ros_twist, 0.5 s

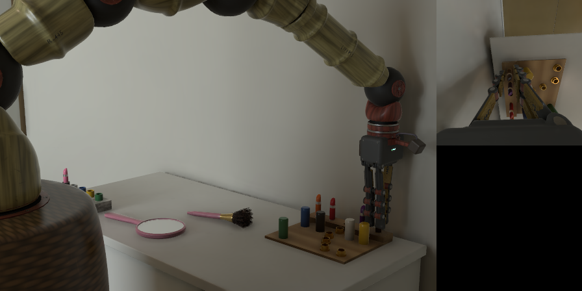R 793 -202 55, 1 0 -100, -100 0 -1, 21. Base. Camera -308 -874 477, 67 71 -21, 73 -69 -1

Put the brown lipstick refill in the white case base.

twist: {linear: {x: 0.000, y: 0.000, z: 0.000}, angular: {x: 0.00, y: 0.00, z: 0.00}}
gripper: {position: 0.007}
cmd_vel: {linear: {x: 0.000, y: 0.000}, angular: {z: 0.000}}
